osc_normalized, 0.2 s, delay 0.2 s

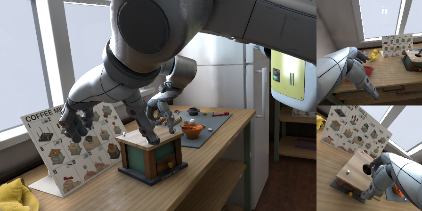R 518 -95 177, 0 -2 -100, 68 -73 1, 65, tips 10 0 134, 23 103 136, 7 59 115, -11 43 71. L 582 419 342, -9 -50 -86, -94 33 -10, 104, tips 9 10 133, 25 -112 135, 6 -113 135, -11 -113 131. Base. Camera 514 845 473, 0 -97 -23, -100 2 -8

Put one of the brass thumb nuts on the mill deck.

[0.000, 0.000, 0.000, 0.000, 0.000, 0.000, -0.41, 0.000, 0.000, 0.000, -0.008, 0.001, 0.002, -0.001, -0.002, -0.006, 0.000, 0.000, 0.000, 0.000, 0.000, 0.000, 0.000, 0.000, 0.000, -1.00, 0.000, 0.000, 0.000, 0.000, 0.000, 0.000, 0.000, 0.000, 0.000, 0.000, 0.000, 0.000, 0.000, 0.000, 0.000]
